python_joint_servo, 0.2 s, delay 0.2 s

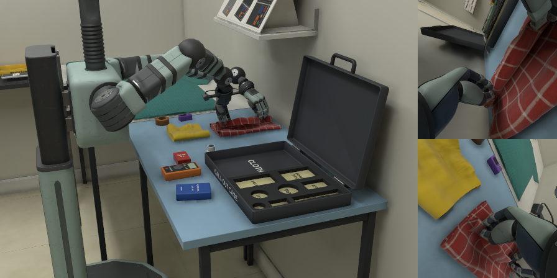R joints 119 -13 47 70 24 -31 -79, 520 116 835, 16 -26 -95, 3 96 -26, 0, tips 13 36 102, 18 49 105, 3 48 105, -11 43 103. L joints 95 17 21 33 -49 -45 -60, 676 130 834, 28 -24 -93, -12 95 -28, 0, tips 13 -35 103, 18 -46 105, 4 -45 105, -10 -41 102. Torso joints 612. Base. Camera -75 -1584 1484, 28 89 -37, 95 -31 -2
right.servo_j([2.082, -0.225, 0.818, 1.226, 0.413, -0.547, -1.381])
right.gripper.move(0.000)
right.move_thumb(0.013, 0.036, 0.102)
right.move_index(0.018, 0.049, 0.105)
right.move_middle(0.003, 0.048, 0.105)
right.move_ring(-0.011, 0.043, 0.103)
left.servo_j([1.667, 0.289, 0.359, 0.569, -0.863, -0.779, -1.053])
left.gripper.move(0.000)
left.move_thumb(0.013, -0.035, 0.103)
left.move_index(0.018, -0.046, 0.105)
left.move_middle(0.004, -0.045, 0.105)
left.move_ring(-0.010, -0.041, 0.102)
torso.move(0.612)
base.move(0.000, 0.000, 0.000)

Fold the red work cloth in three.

right.servo_j([2.067, -0.255, 0.816, 1.189, 0.413, -0.554, -1.374])
right.move_thumb(0.014, 0.046, 0.098)
right.move_index(0.018, 0.040, 0.102)
right.move_middle(0.003, 0.044, 0.103)
left.servo_j([1.646, 0.305, 0.384, 0.545, -0.863, -0.808, -1.066])
left.move_thumb(0.013, -0.038, 0.102)
left.move_index(0.017, -0.042, 0.104)
left.move_middle(0.004, -0.044, 0.105)
left.move_ring(-0.010, -0.040, 0.102)
